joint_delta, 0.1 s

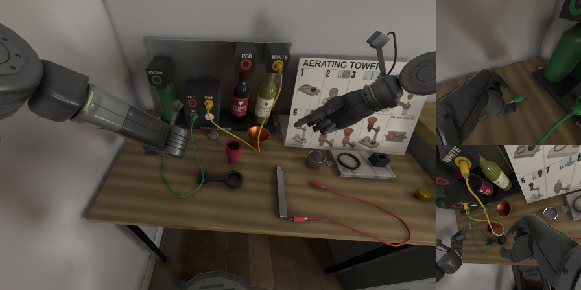R joints 132 80 -121 110 -59 60 -96, 434 -266 1050, -7 91 -42, 63 -28 -72, 17, tips 15 24 125, 15 70 125, 6 43 74, -10 41 66, -22 39 60. L joints 117 5 -144 99 -116 68 8, 573 123 875, 55 -16 -82, -28 -96 0, 17, tips 15 -24 124, 15 -70 125, 7 -44 74, -10 -40 66, -22 -40 59. Torso joints 262. Base. Head -7 44. Camera 107 -12 1350, 67 -8 -74, -12 -99 1

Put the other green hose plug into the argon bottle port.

R500500500500500500500499t500500500i500500500m500500500r500500500l500500500 L487498501480500499492499t500500500i500500500m500500500r500500499l500500500 B500500500
